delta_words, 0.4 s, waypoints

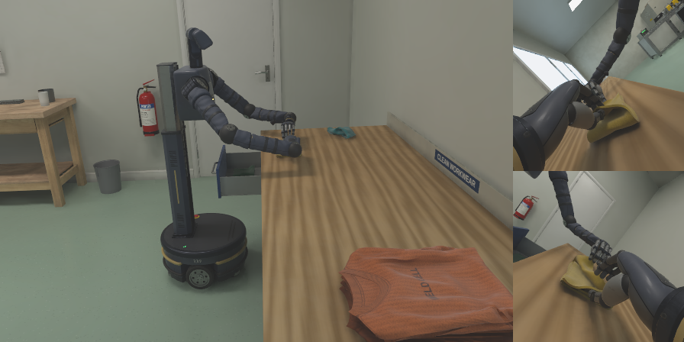R 138 646 2085, 1 70 71, 1 -71 70, 34, tips 15 22 124, 21 71 125, 4 71 125, -13 72 122, -28 74 109. L 130 632 2217, -5 73 -69, 19 68 71, 0, tips 15 -43 122, 20 -58 125, 4 -58 124, -12 -55 121, -27 -57 109. Base. Camera 1490, -2 34 94, 100 4 0

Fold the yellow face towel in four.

R up 18 near 40 tipnear 6 cw 2 open 1t500500500i500500500m500500500r500500500l500500500 L down 1t501494497i500505498m500500500r500500500l500500500 B500500500
